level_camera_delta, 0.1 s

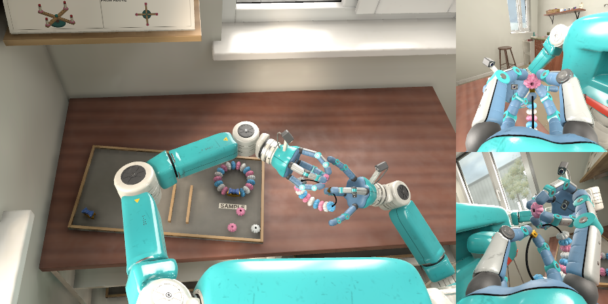R 285 856 491, -89 -42 -18, -46 81 37, 6, tips 0 -9 123, 76 0 122, 0 10 123, -76 0 122. L 258 822 505, 84 -4 -54, -42 -69 -59, 21, tips 0 18 123, 17 0 123, 0 -16 122, -17 0 123. Base. Camera 1080, 3 82 57, 100 -4 0

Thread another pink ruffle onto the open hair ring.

R500500500500500500494t500507496i499500500m500491496r501500500 L506514497500500499485t500496498i493500497m500506497r507500497 B500500500
